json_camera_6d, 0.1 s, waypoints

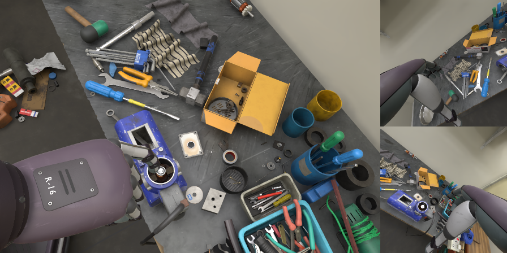R -106 80 337, -7 41 91, 87 -42 26, 82, tips 15 -25 137, 15 109 141, 7 35 83, -9 32 77, -24 30 73. L -309 -304 508, -7 41 91, -87 42 -26, 114, tips 15 24 137, 21 -109 141, 4 -109 140, -13 -110 136, -28 -111 118. Camera 690, 7 -41 -91
{"right": {"position": [-0.106, 0.080, 0.337], "rotation": [-0.485, -0.809, 0.331, 0.871, -0.417, 0.258], "gripper": 0.082, "thumb": [0.015, -0.025, 0.137], "index": [0.015, 0.109, 0.141], "middle": [0.007, 0.035, 0.083], "ring": [-0.009, 0.032, 0.077], "little": [-0.024, 0.030, 0.073]}, "left": {"position": [-0.309, -0.304, 0.508], "rotation": [0.486, 0.809, -0.331, -0.871, 0.418, -0.258], "gripper": 0.114, "thumb": [0.015, 0.024, 0.137], "index": [0.021, -0.109, 0.141], "middle": [0.004, -0.109, 0.140], "ring": [-0.013, -0.110, 0.136], "little": [-0.028, -0.111, 0.118]}}

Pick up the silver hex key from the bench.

{"right": {"position": [-0.107, 0.080, 0.337], "rotation": [-0.485, -0.809, 0.332, 0.871, -0.418, 0.257], "gripper": 0.083, "thumb": [0.015, -0.024, 0.137], "index": [0.015, 0.109, 0.141], "middle": [0.007, 0.035, 0.081], "ring": [-0.009, 0.032, 0.074], "little": [-0.022, 0.030, 0.066]}, "left": {"position": [-0.309, -0.305, 0.509], "rotation": [0.486, 0.809, -0.332, -0.871, 0.418, -0.257], "gripper": 0.114, "thumb": [0.015, 0.024, 0.137], "index": [0.021, -0.109, 0.141], "middle": [0.004, -0.109, 0.140], "ring": [-0.013, -0.110, 0.136], "little": [-0.028, -0.111, 0.118]}}
